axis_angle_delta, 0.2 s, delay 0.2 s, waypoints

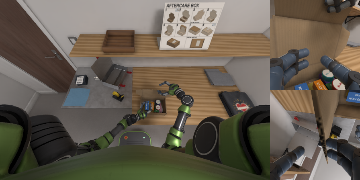R 495 -216 307, 46 65 -60, -86 19 -46, 39, tips 0 -28 145, 12 28 146, -12 29 146. L 406 -125 175, 83 -56 3, -56 -83 0, 20, tips 0 19 145, 12 -19 147, -12 -18 146. Base. Head 0 60. Camera 98 -1 966, 50 0 -87, 0 -100 0

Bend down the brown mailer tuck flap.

right position: 0.5 0.0 0.1; rotation: 0.58 0.10 -0.81 2.6; gripper: 4.0; thumb: 0.0 -0.1 0.0; index: 0.0 0.0 0.0; middle: 0.0 0.0 0.0
left position: 0.0 0.0 0.0; rotation: -0.12 -0.02 -0.99 0.3; gripper: 2.1; thumb: 0.0 0.0 0.0; index: 0.0 0.0 0.0; middle: 0.0 0.0 0.0
base: 0.0 0.0 0.0
head: -0.1 0.0
